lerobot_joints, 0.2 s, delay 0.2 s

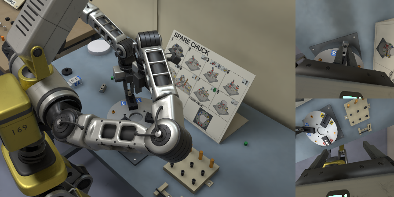R joints 127 60 -92 125 -57 104 -112, 300 -219 318, 0 0 -100, 0 -100 0, 110. L joints 103 24 -110 107 -83 73 -30, 390 57 111, 0 0 -100, 94 -34 0, 14. Torso joints 414. Base. Camera -135 -853 1032, 41 61 -68, 82 -57 -1
{"right_j1.pos": 127.3, "right_j2.pos": 60.2, "right_j3.pos": -92.2, "right_j4.pos": 124.6, "right_j5.pos": -56.9, "right_j6.pos": 103.7, "right_j7.pos": -111.8, "right_grip.pos": 100, "left_j1.pos": 102.6, "left_j2.pos": 23.8, "left_j3.pos": -109.8, "left_j4.pos": 107.1, "left_j5.pos": -82.8, "left_j6.pos": 72.8, "left_j7.pos": -29.9, "left_grip.pos": 12, "t1.pos": 414.0, "forward.pos": 0.0, "left.pos": 0.0, "turn_left.pos": 0.0}

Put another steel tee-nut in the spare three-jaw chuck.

{"right_j1.pos": 127.3, "right_j2.pos": 60.3, "right_j3.pos": -92.2, "right_j4.pos": 124.6, "right_j5.pos": -57.0, "right_j6.pos": 103.7, "right_j7.pos": -111.9, "right_grip.pos": 100, "left_j1.pos": 102.3, "left_j2.pos": 22.2, "left_j3.pos": -109.3, "left_j4.pos": 106.8, "left_j5.pos": -82.8, "left_j6.pos": 72.8, "left_j7.pos": -28.5, "left_grip.pos": 0, "t1.pos": 414.1, "forward.pos": 0.0, "left.pos": 0.0, "turn_left.pos": 0.0}
